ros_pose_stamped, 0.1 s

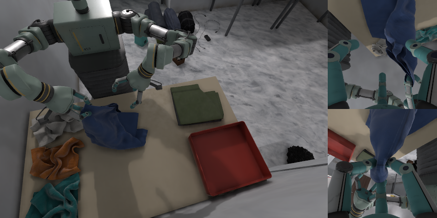R 551 -30 327, -1 47 -89, -100 -8 -4, 7, tips 0 -20 143, 10 -1 147, -5 -2 147. L 498 128 284, 0 -54 -84, 98 16 -10, 100, tips 0 58 147, 50 -29 147, -50 -29 147. Base. Camera 886 153 897, -41 16 -90, 27 96 5
right_pose: {position: {x: 0.5505, y: -0.0304, z: 0.3267}, orientation: {x: -0.717, y: 0.655, z: 0.164, w: 0.175}}
right_gripper: {position: 0.0073}
right_thumb: {thumb_x: 0.0000, thumb_y: -0.0202, thumb_z: 0.1434}
right_index: {index_x: 0.0097, index_y: -0.0008, index_z: 0.1465}
right_middle: {middle_x: -0.0047, middle_y: -0.0018, middle_z: 0.1466}
left_pose: {position: {x: 0.4977, y: 0.1275, z: 0.2843}, orientation: {x: 0.610, y: 0.740, z: -0.218, w: 0.180}}
left_gripper: {position: 0.0995}
left_thumb: {thumb_x: 0.0000, thumb_y: 0.0579, thumb_z: 0.1467}
left_index: {index_x: 0.0497, index_y: -0.0291, index_z: 0.1470}
left_middle: {middle_x: -0.0501, middle_y: -0.0288, middle_z: 0.1469}
base: {forward: 0.0000, left: 0.0000, turn_left: 0.000}

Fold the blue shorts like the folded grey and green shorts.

right_pose: {position: {x: 0.5507, y: -0.0309, z: 0.3271}, orientation: {x: -0.717, y: 0.655, z: 0.163, w: 0.176}}
right_gripper: {position: 0.0268}
right_thumb: {thumb_x: 0.0000, thumb_y: -0.0020, thumb_z: 0.1340}
right_index: {index_x: -0.0252, index_y: -0.0143, index_z: 0.1178}
right_middle: {middle_x: 0.0289, middle_y: -0.0165, middle_z: 0.1160}
left_pose: {position: {x: 0.5106, y: 0.0982, z: 0.2904}, orientation: {x: 0.618, y: 0.715, z: -0.248, w: 0.213}}
left_gripper: {position: 0.1002}
left_thumb: {thumb_x: 0.0000, thumb_y: 0.0577, thumb_z: 0.1467}
left_index: {index_x: 0.0495, index_y: -0.0289, index_z: 0.1470}
left_middle: {middle_x: -0.0496, middle_y: -0.0286, middle_z: 0.1467}
